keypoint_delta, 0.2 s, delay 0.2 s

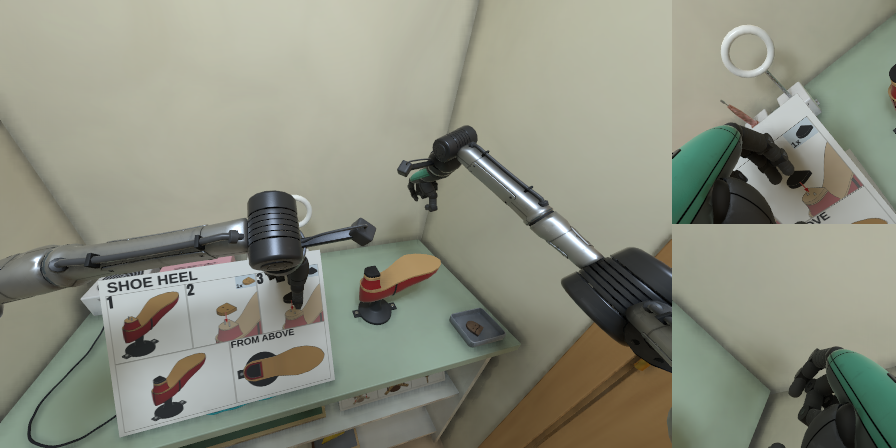R 249 281 579, 25 97 6, -22 0 97, 28, tips 16 18 106, 16 77 108, 6 43 74, -10 40 66, -21 39 59. L -70 314 294, 0 100 0, 23 1 -97, 42, tips 15 -18 125, 23 -76 125, 6 -75 125, -10 -41 66, -22 -39 59. Base. Camera 1422, 0 51 86, 100 -1 0

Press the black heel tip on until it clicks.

R500500500498500504500500495t500500500i500500500m500500500r500500500l500500500 L498500500t500500500i500500500m501500501r500500499l500500500
